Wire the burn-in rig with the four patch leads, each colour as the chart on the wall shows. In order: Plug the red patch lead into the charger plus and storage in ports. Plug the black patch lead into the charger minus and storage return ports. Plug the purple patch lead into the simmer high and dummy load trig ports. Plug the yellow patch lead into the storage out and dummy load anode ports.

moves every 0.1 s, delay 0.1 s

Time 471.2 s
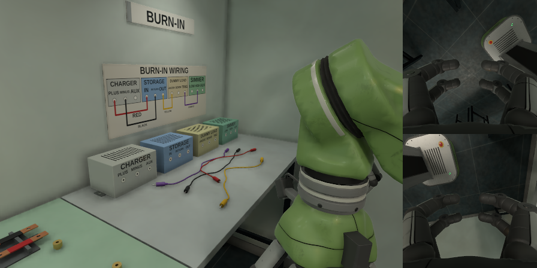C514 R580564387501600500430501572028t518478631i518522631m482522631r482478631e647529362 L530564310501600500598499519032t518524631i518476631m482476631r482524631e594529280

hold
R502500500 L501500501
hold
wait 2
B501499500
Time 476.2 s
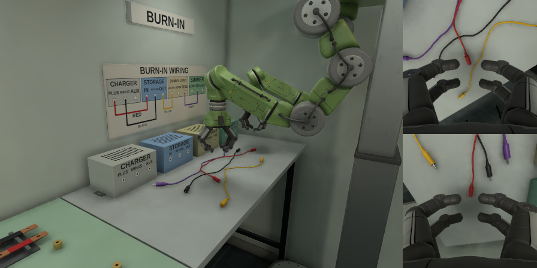C514 R560568546501600500430501571023t518481630i518520630m482520630r482480630e629530522 L512568468501600500598499521032t518524631i518476631m482476631r482524631e578531439

R496542497501508502500t500499501i500501501m500501501r500499501 L497542499500499501500
R495542498501507501500 L497542499
R496537498500505501500i500501501m500501501r500499501 L498536499
R499530499500503501500 L499529499
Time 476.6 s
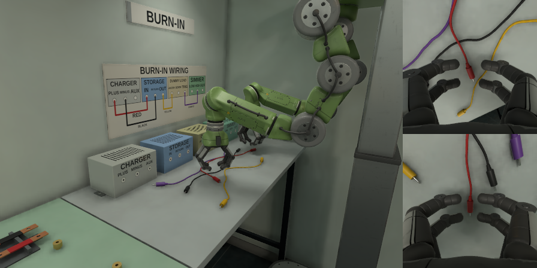C514 R558586545501600500438500578024t518480630i518520630m482520630r482480630e630536522 L510587468500600500598500522032t518524631i518476631m482476631r482524631e579539438

R501522499 L501521499
R502515499 L502514500
R501507499 L501507500
hold
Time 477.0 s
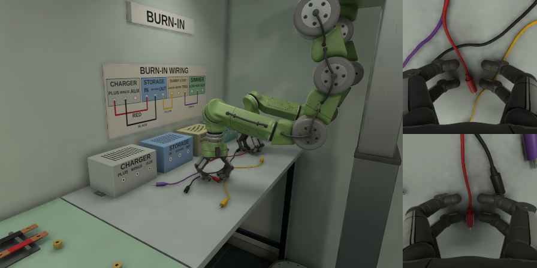C514 R558594545500600501439499579023t518480631i518519630m482520631r482480631e631538521 L510595468500600500598500522032t518524631i518476631m482476631r482524631e580541438

hold
hold
hold
Ri500501500 Li500499500m500499500
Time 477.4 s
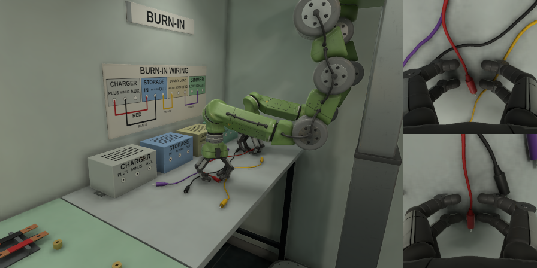C514 R558595545500600500439500579024t518480630i518519630m482520630r482480630e631539521 L510595467500600500598500522032t518524631i518476631m482476631r482524630e580541438

Rt500504500i500496500m500496500r500504500 Lt500496500i500504500m500504500r500496500
R501500501t500505500i500495500m500495500r500505500 Lt500495500i500505500m500505500r500495500
Rt500505500 L501499499t500495500r500495500
Rt500503500i500495500m500495500r500505500 Li500505500m500505500r500495500
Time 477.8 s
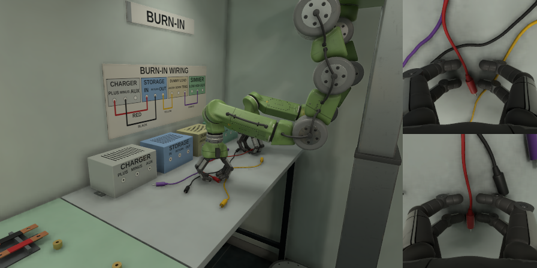C514 R558595545500600500439500579016t518484630i518516630m482516630r482483630e631539521 L510595467500600500598500522024t518520631i518480631m482480630r482521630e580541438

Rt500502500i500495500m500495500r500505500 Lt500498500i500505500m500505500r500495500
Rt500503500i500495500m500495500 Lt500498500i500505500m500505500r500495500
Rt500503500i500495500m500501500r500499500 Lt500497500i500505500m500505500r500495500
Rt500504500i500495500m500501500r500499500 Lt500496500i500505500m500505500r500495500
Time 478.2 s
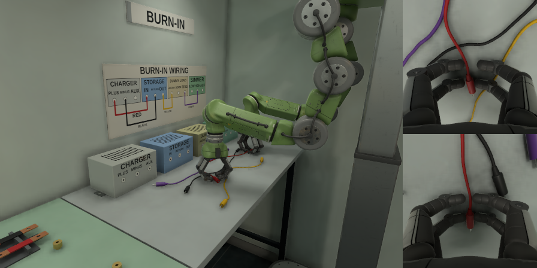C514 R558595545500600500439500579008t518487630i518511630m482513631r482486631e631539521 L510595467500600500598500522016t518517631i518485631m482485631r482515631e581541438

Rt500504500i500495500 Lt500496500i500505500m500505500r500499500
Rt500504500i500495500 Lt500496500i500505500m500499500r500501500
Rt500504500i500495500 Lt500496500i500506500
R501500499t500504500i500495500 Lt500496499i500506499m500499499
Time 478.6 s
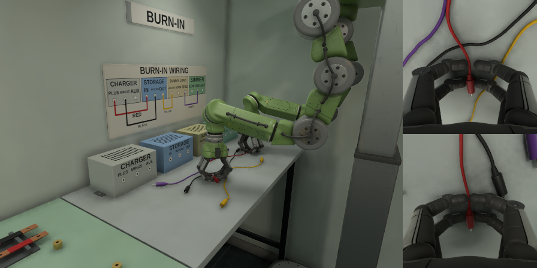C514 R558595545500600500439500579000t518491631i518507631m482514631r482485631e631539521 L510595467500600500598500522007t518513631i518490631m482487631r482515631e581541438

R501500499t500505500i500499500 L500500500t500496500i500506500
Rt500504496i500492495m500493496r500507496 Lt500496500i500506500
Rt500510492i500483488m500483491r500517491 Lt500496500i500506499
Rt500515488i500475481m500477485r500523485 L501500500t500499499i500503498m500502500r500498499
